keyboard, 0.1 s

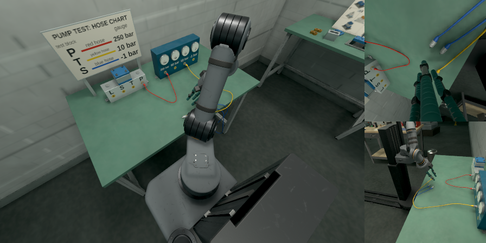R 58 635 583, -46 88 13, 88 47 -8, 33. Base. Camera 1517, 0 83 56, 100 0 0

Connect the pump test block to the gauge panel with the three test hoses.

> a1 f4 s13 k1 q3 j3
